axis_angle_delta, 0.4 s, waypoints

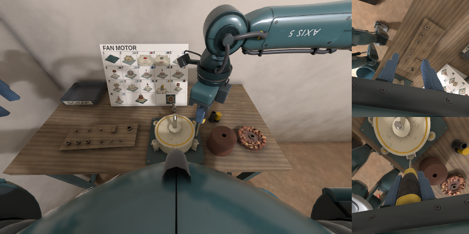R 346 -77 217, 0 0 -100, 85 -53 0, 29. L 311 389 296, 0 0 -100, 94 34 0, 44. Base. Head 0 50. Camera 106 0 492, 64 0 -77, 0 -100 0

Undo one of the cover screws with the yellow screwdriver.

right position: 1.2 0.6 2.1; rotation: 0.00 0.03 -1.00 27.1; gripper: 0.0
left position: 0.0 0.0 0.0
base: 0.0 0.0 0.0
